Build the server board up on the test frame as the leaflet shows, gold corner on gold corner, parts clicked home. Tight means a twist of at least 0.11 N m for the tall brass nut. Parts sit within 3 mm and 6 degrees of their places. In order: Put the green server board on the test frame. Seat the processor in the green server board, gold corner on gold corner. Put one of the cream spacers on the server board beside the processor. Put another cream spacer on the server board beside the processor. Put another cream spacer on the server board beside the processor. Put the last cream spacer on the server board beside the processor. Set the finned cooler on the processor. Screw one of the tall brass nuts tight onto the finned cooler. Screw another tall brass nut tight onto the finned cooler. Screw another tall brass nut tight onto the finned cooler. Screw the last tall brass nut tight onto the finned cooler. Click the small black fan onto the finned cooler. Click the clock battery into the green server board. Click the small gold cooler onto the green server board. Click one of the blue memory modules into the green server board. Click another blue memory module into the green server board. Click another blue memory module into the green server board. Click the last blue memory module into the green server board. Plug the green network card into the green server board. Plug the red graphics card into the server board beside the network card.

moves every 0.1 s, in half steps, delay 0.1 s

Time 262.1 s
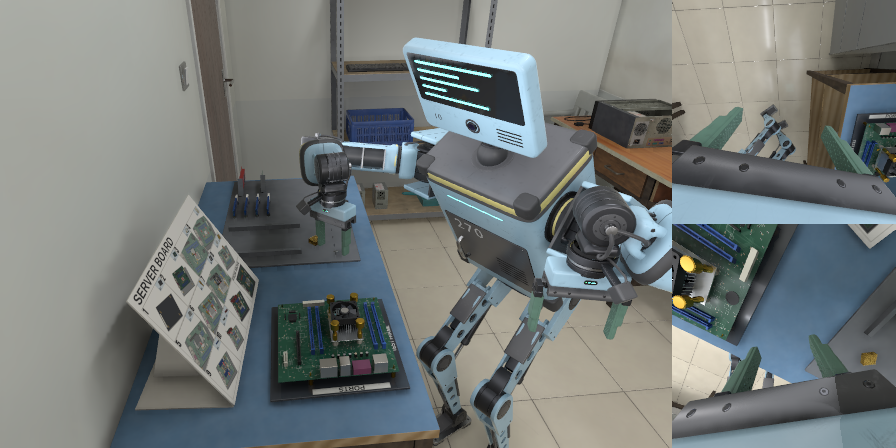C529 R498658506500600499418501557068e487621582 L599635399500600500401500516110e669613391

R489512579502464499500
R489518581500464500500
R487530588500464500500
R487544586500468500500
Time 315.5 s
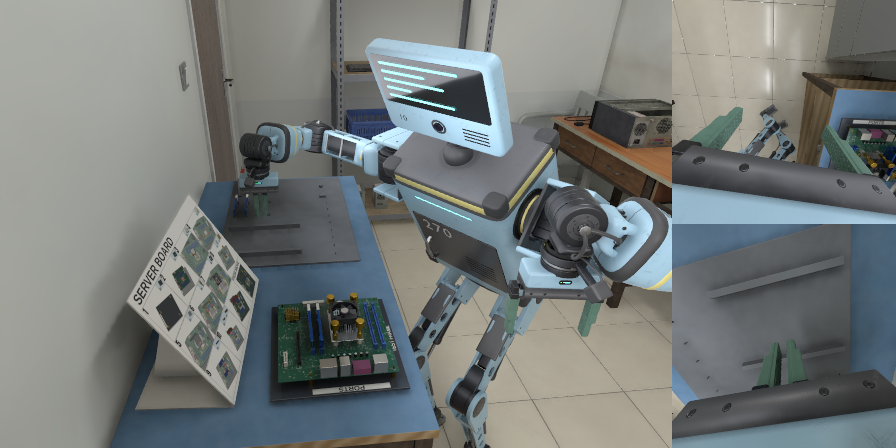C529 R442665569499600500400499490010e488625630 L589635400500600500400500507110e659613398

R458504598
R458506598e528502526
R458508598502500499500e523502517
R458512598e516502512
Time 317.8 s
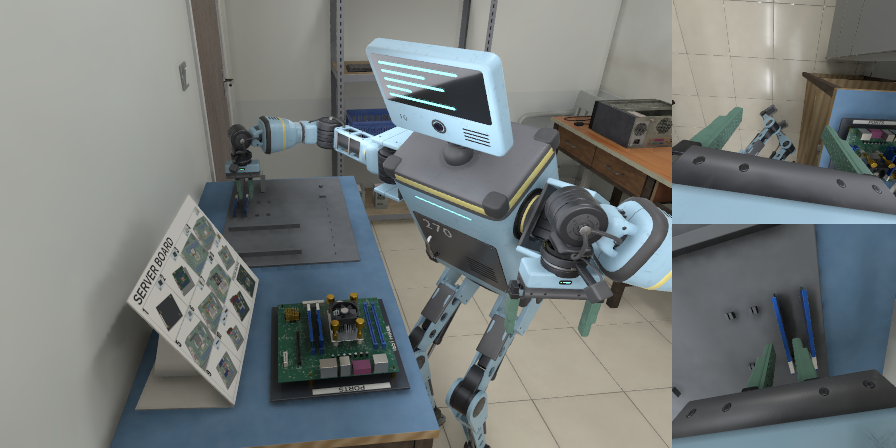C529 R422677615501600500400501490033e495625637 L589635399500600500400500507110e659613398

R500526500
R500514500
R500506500
hold
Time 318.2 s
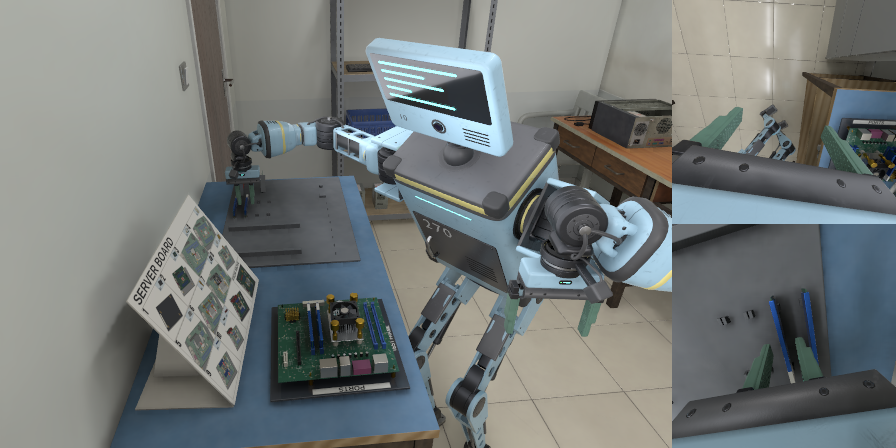C529 R422680615501600500400501490033e495625637 L589635400500600500400500507110e659613398

hold
R500498500500502500468
hold
R500500500
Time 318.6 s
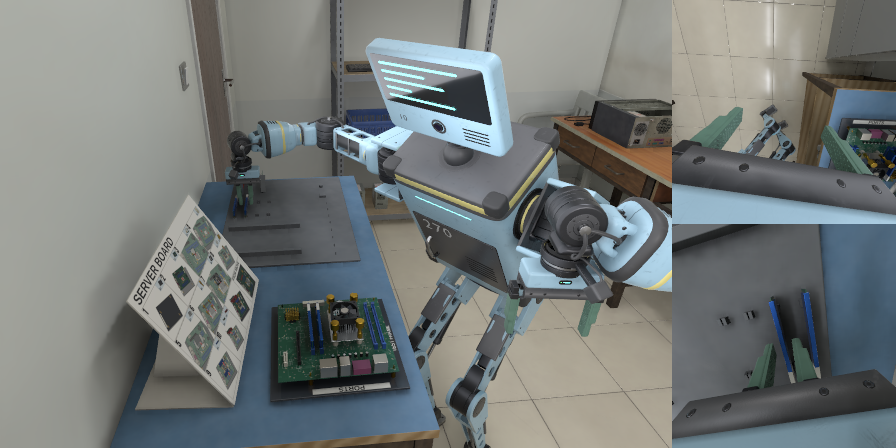C529 R422680615501600500400501491010e495625637 L589635399500600500400500507110e659613398

hold
hold
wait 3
R500498500
R500494500
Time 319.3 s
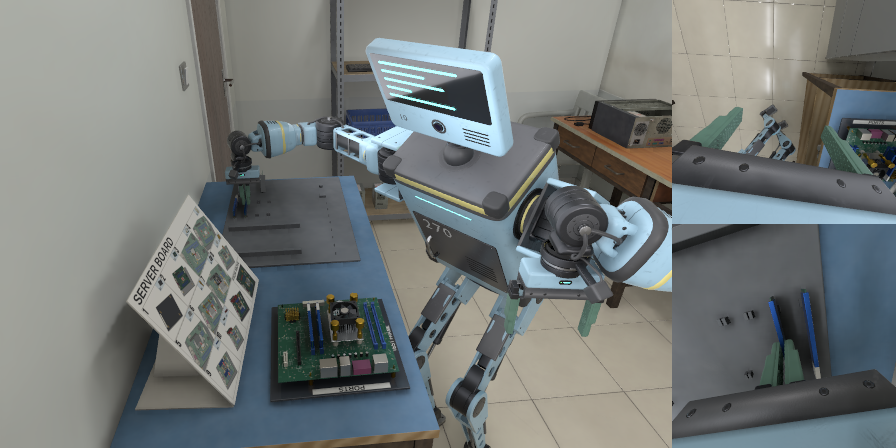C529 R422680615501600500400501491005e495625637 L589635399500600500400500507110e659613398

R500488500
R500484500
R500478500
R503470497
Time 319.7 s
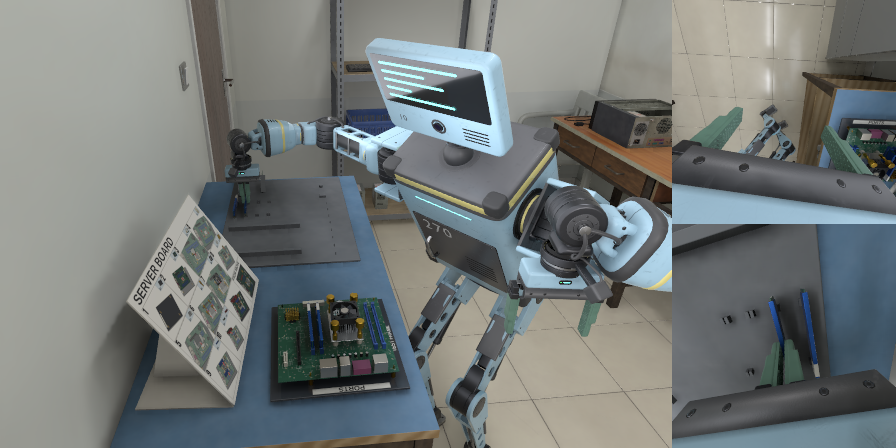C529 R422678615501600500400501491005e495625637 L589635399500600500400500507110e659613398

R513460481
R525450459
R540454436500498500500e508504506
R552462420e507506505
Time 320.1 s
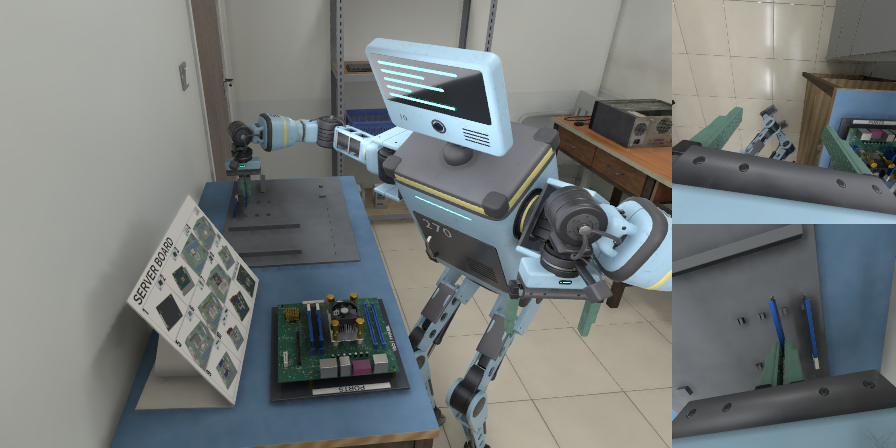C529 R426668609500600500400500491005e496624637 L589635400500600500400500507110e659613398

R558470412499500498500e500502500
R560476408e493500495
R560480405e486500491
R560484405e478502484
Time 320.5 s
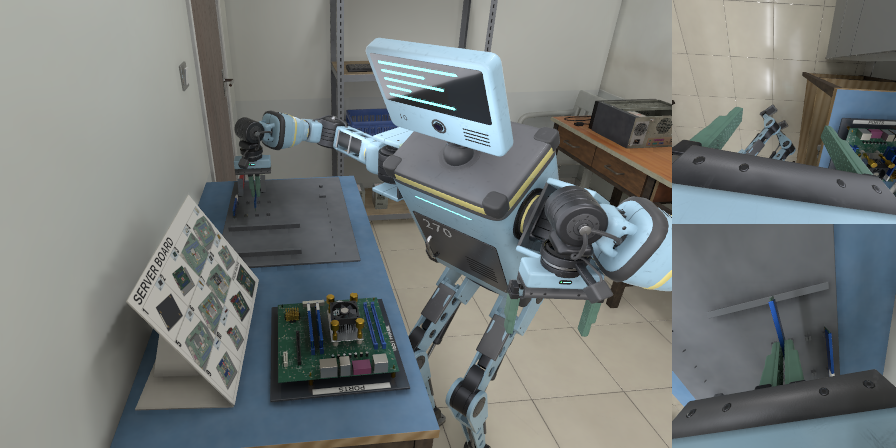C529 R438662590500600500400500491005e495625637 L589635399500600500400500507110e659613398

R560486405
R560486408
R562488406
R562490404
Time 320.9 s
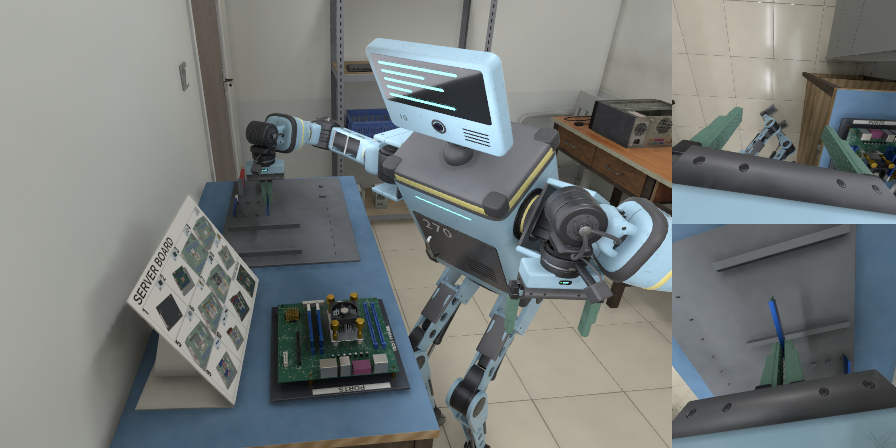C529 R451659569500600500400500491005e488625631 L589635400500600500400500507110e659613398

R560492405
R562492406499498498500
R562492406
R562492406e443494422
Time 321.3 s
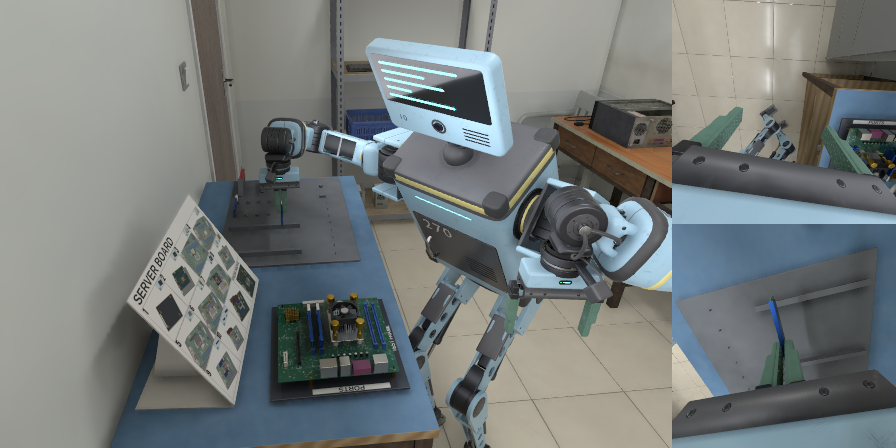C529 R464657549500600500401500490005e477624619 L589635400500600500400500507110e659613398

R560492405e445486413
R560492405
R562492406
R560492408
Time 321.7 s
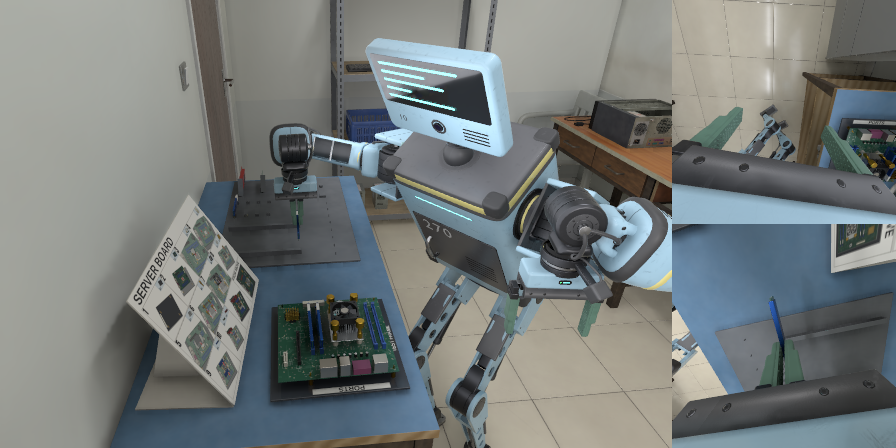C529 R477655528500600500401500490005e466622598 L589635399500600500400500507110e659613398

R560494408
R560494408
R562496406e490482382
R562496406e499478384
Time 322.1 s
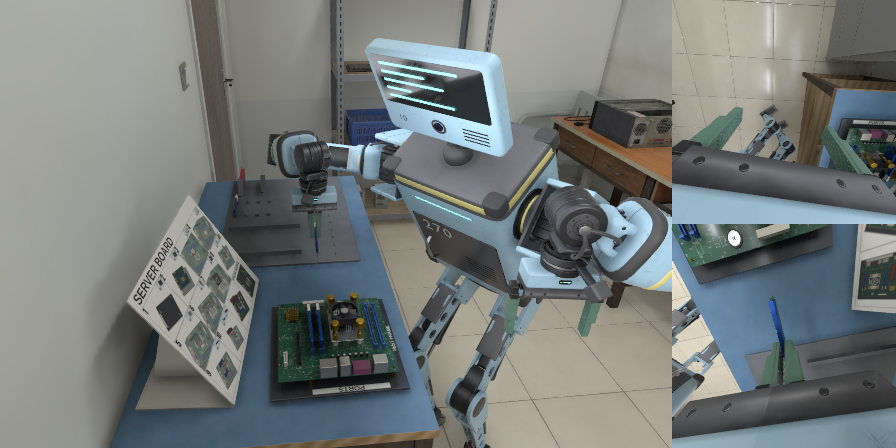C529 R490654508500600500401500490005e461619572 L589635399500600500400500507110e659613398

R562498406500498500500
R560502408
R560506408
R559506409
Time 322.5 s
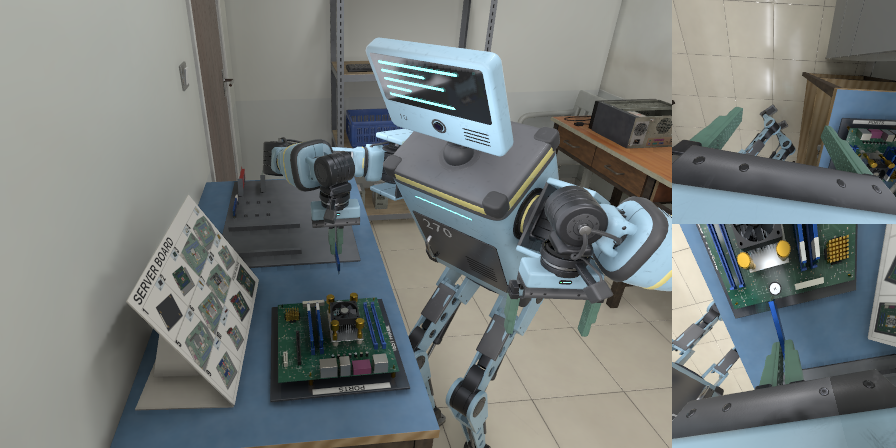C529 R504654487500600501401501489005e464617546 L589635399500600500400500507110e659613398

R560510408
R560516408
R557526413
R552534420
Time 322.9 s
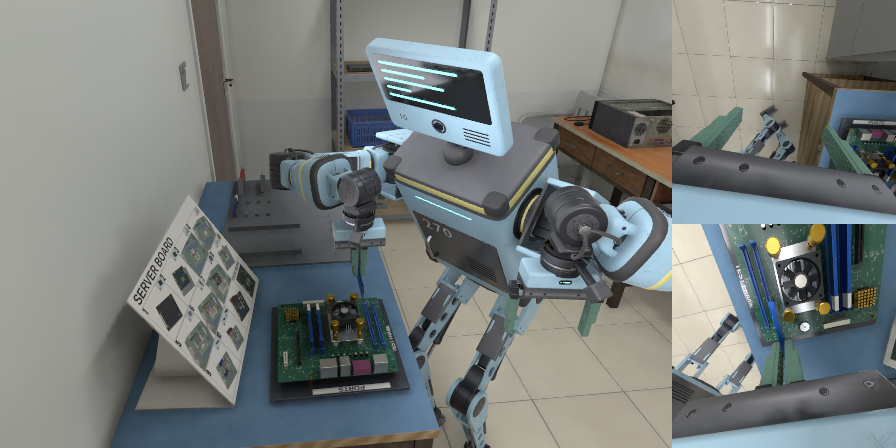C529 R517657467501600501401501489005e474617525 L589635399500600500400500507110e659613398

R538540437
R524542458e525514465
R511538479
R505526493
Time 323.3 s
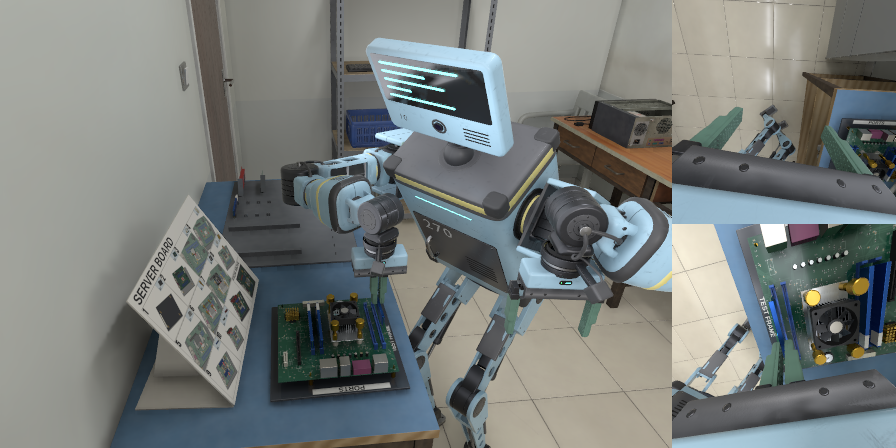C529 R524665455500600501401500489005e480620516 L589635399500600500400500507110e659613398

R502514499
hold
hold
hold
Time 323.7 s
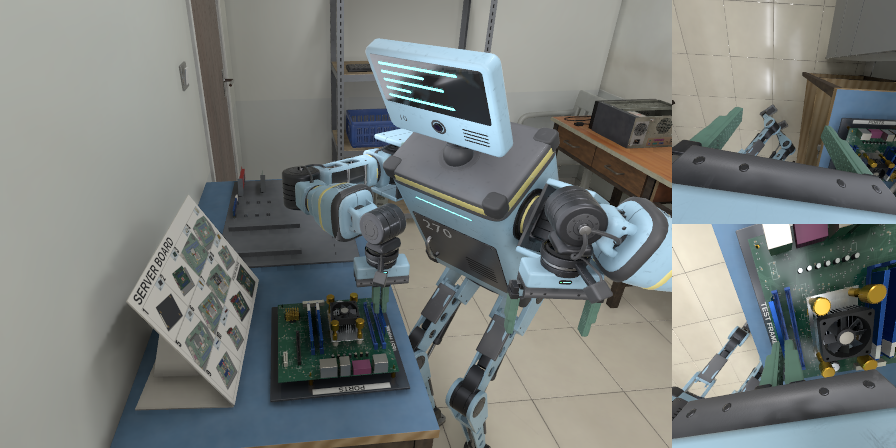C529 R525668454501600500401501489005e480622516 L589635399500600500400500507110e659613398

R497500500
R496504498
R496506498
R497508500500500503500
R500510500
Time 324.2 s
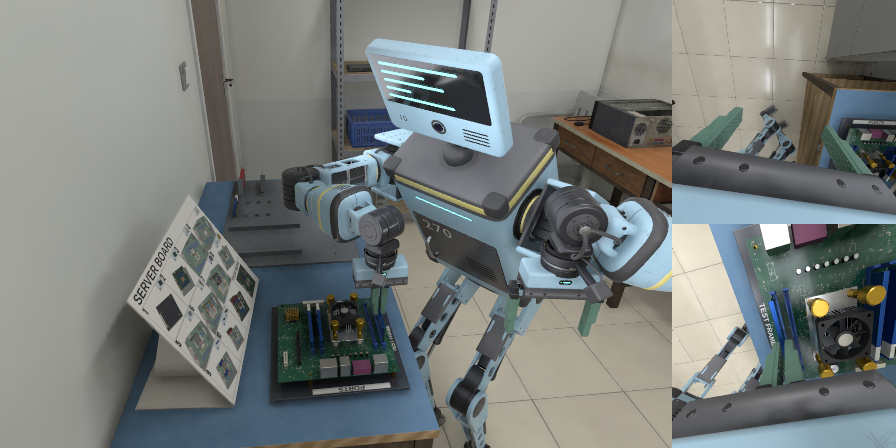C529 R524669454500600500401500489005e480622516 L589635399500600500400500507110e659613398

R500510500500500500500
R500510500
R500510500
R500510500
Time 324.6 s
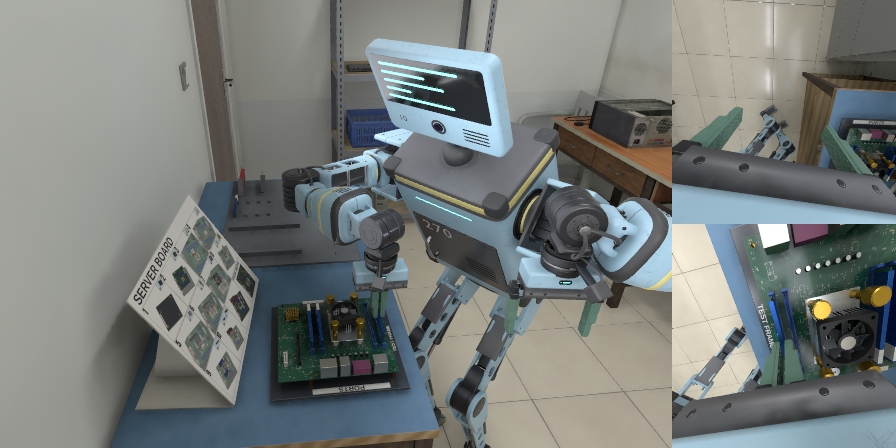C529 R524671454500600500401500489005e480623516 L589635399500600500400500507110e659613398

R500512500
R500514500
R500514500
R500518500
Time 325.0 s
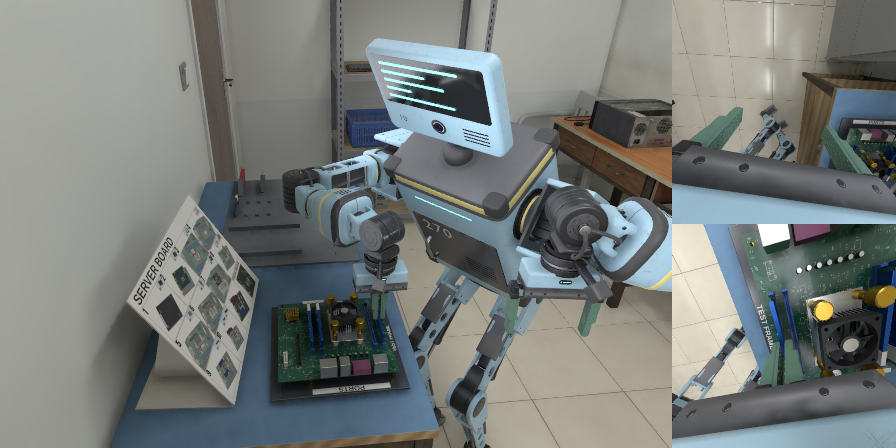C529 R524672454500600500401500489005e480624516 L590635400500600500400500507110e659613398

R500522500
R500524500
R500528500
R498524501
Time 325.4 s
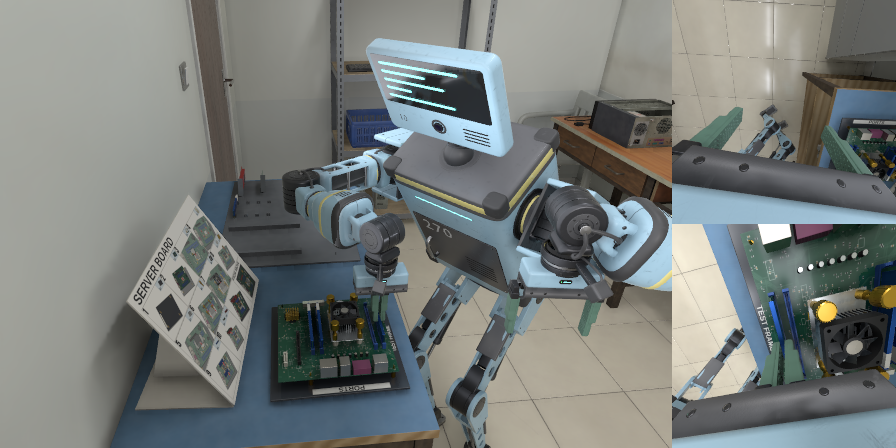C529 R524674454500600500401500489005e479624516 L590635400500600500400500507110e659613398

R498528501
R499500498
hold
hold
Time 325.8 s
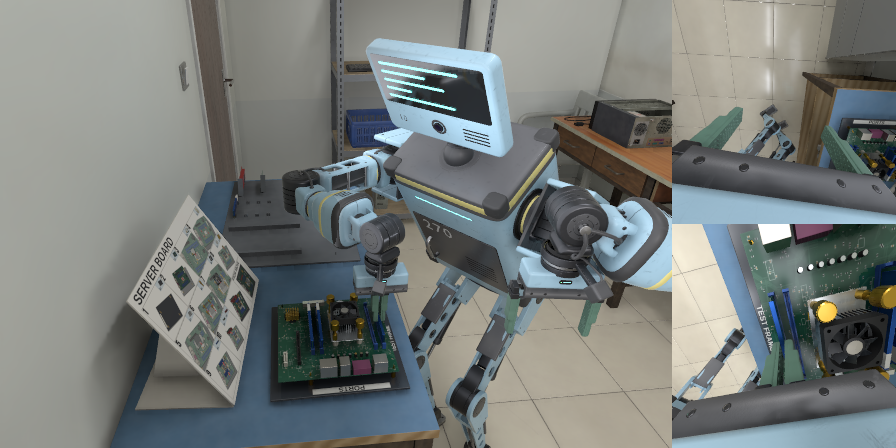C529 R524674454500600500401500489005e479625516 L589635399500600500400500507110e659613398

hold
hold
hold
R500502500500500500527
hold
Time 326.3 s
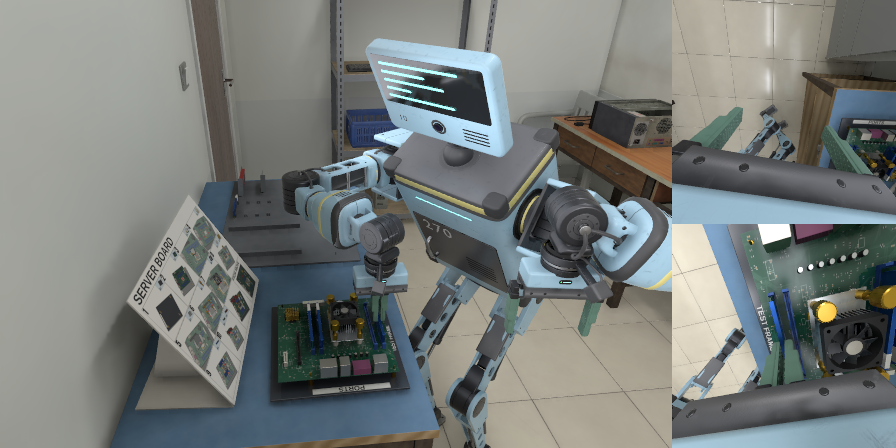C529 R524674454500600500401500489006e479625516 L589635400500600500400500507110e659613398

hold
hold
R500498500
R500492500
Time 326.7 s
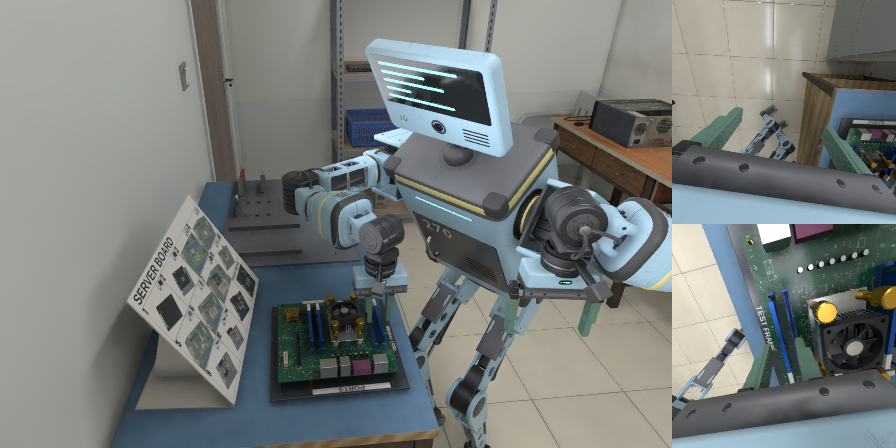C529 R524674454500600500401500489032e479625516 L589635400500600500400500507110e659613398

R500484500
R500478503
R497472505
R484460522
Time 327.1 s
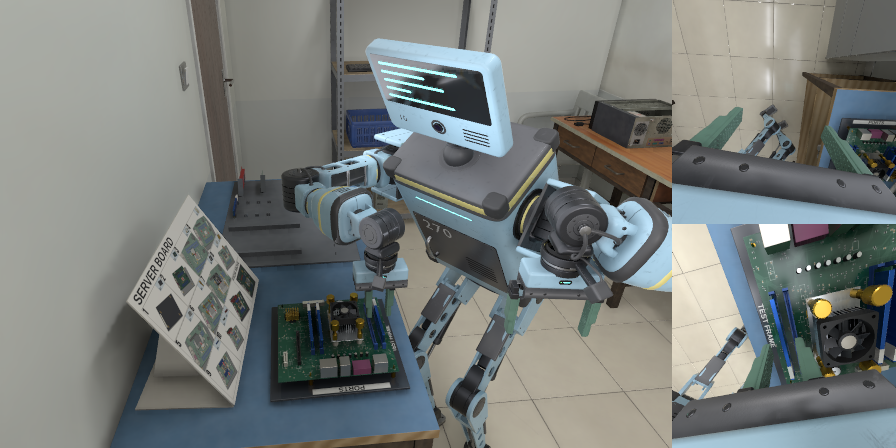C529 R524669454500600500401500489032e479622516 L589635399500600500400500507110e659613398

R469450543
R452454563
R442468580
R436476588
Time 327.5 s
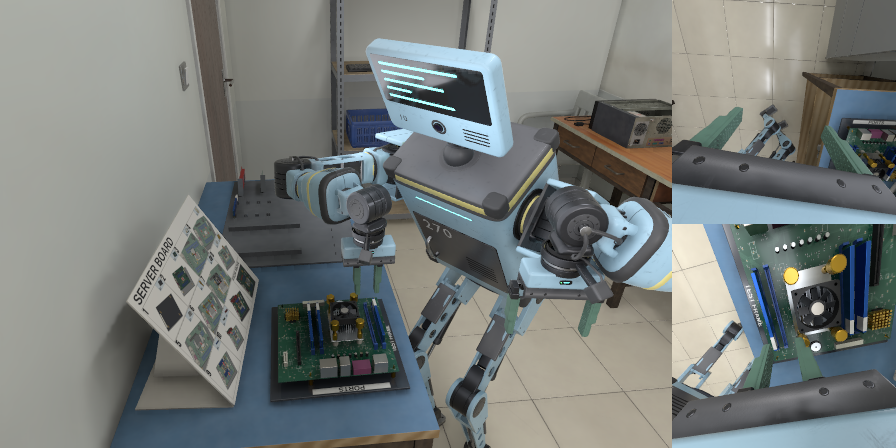C529 R516660465500600499401500489032e474619524 L589635399500600500400500507110e659613398

R436484591
R434490592503500500500
R436496591
R436500591e477506610
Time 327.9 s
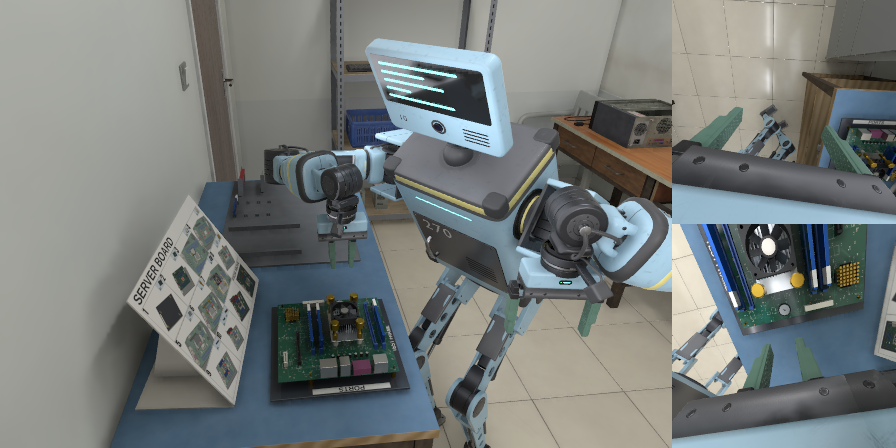C529 R500657487500600500401500489032e463619552 L589635399500600500400500507110e659613398

R436502591e485504614
R436502591
R434502589
R434504589
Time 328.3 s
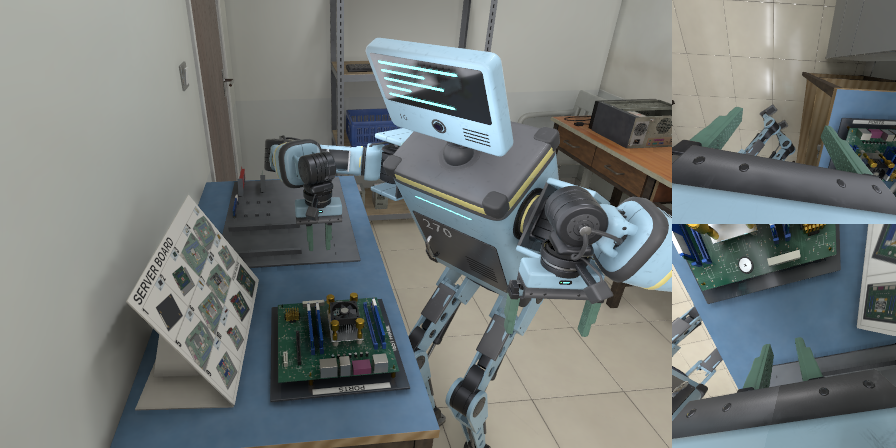C529 R487658507500600500401500489032e461621577 L589635400500600500400500507110e660613398

R434504592
R436504591
R436504591
R434502589
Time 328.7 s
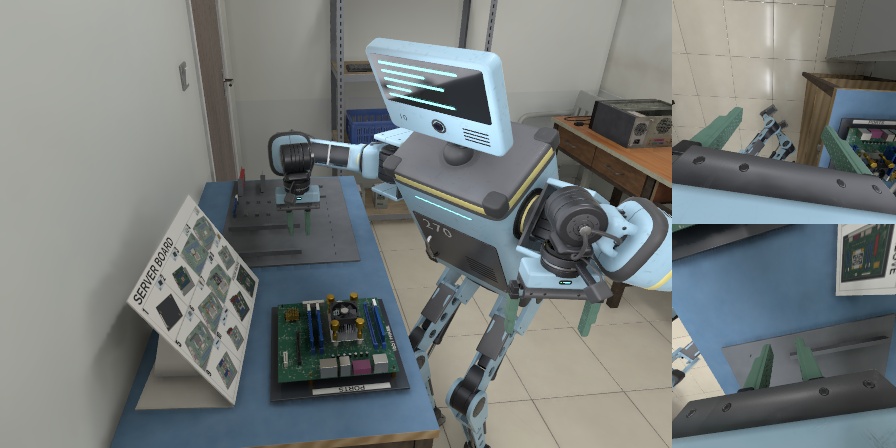C529 R473658527500600500401500489032e467624601 L589635400500600500400500507110e659613398

R434502592
R436504591
R436504591
R434504589
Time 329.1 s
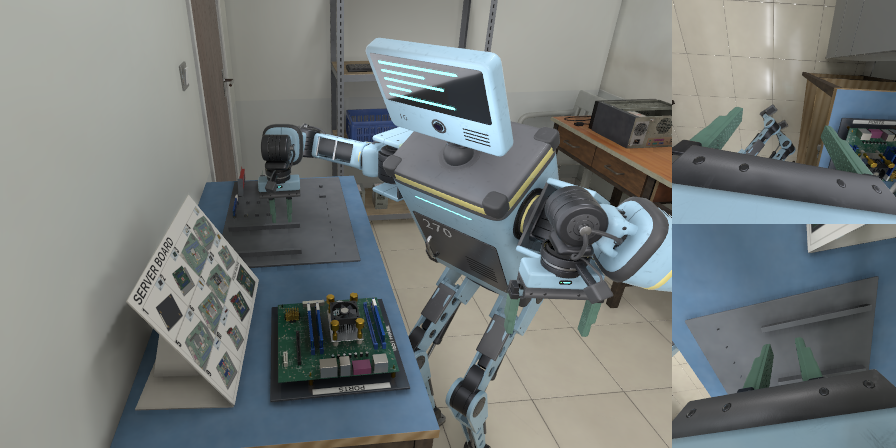C529 R459659548500600500401500489032e477625619 L589635400500600500400500507110e659613398

R434504589
R434504589
R436504591
R436504591
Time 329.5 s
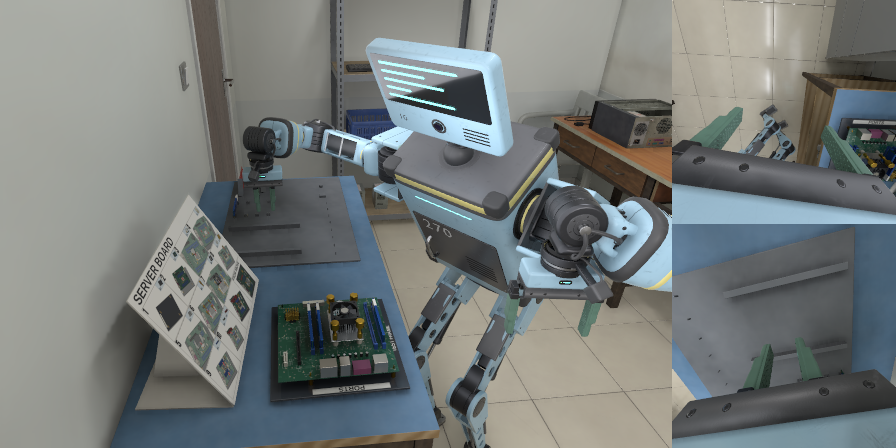C529 R445660567500600500401500489032e486624629 L589635399500600500400500507110e659613398

R436506591501502502500e523502523
R436508591e516506518
R434510592e511504512
R436512591e505502506
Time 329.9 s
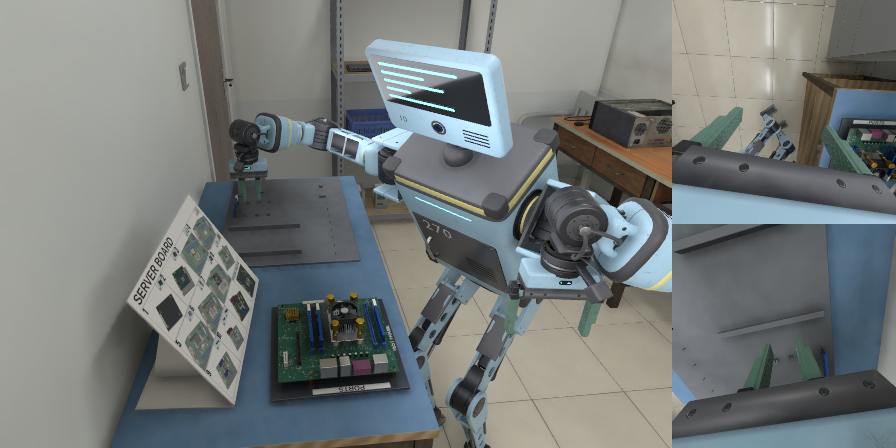C529 R431662588500600500401500490032e490625632 L589635399500600500400500507110e659613398

R436516588
R436522585
R439530582
R450536568
